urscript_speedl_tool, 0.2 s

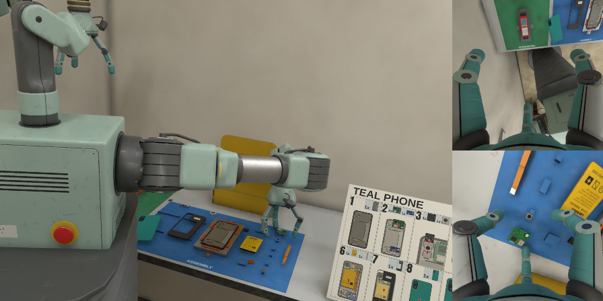R 217 640 1080, 2 98 -20, -91 10 41, 90, tips 0 -52 147, 44 25 146, -50 24 147. L -398 171 1110, 0 100 0, 100 0 7, 142, tips 0 82 147, 71 -41 147, -71 -41 147. Base. Camera 666, 2 33 94, 100 -7 0

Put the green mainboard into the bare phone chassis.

speedl(in_tool([-0.008, 0.013, -0.003, 0.00, 0.00, 0.00]), a=5) # right
rq_move(85) # right
set_thumb([0.000, 0.000, 0.000]) # right
set_index([0.000, 0.000, 0.000]) # right
set_middle([0.011, -0.002, 0.000]) # right
speedl(in_tool([0.000, 0.000, 0.000, 0.00, 0.00, 0.00]), a=5) # left
rq_move(0) # left
set_thumb([0.000, 0.000, 0.000]) # left
set_index([0.000, 0.000, 0.000]) # left
set_middle([0.000, 0.000, 0.000]) # left
set_base([0.000, 0.000, 0.00])
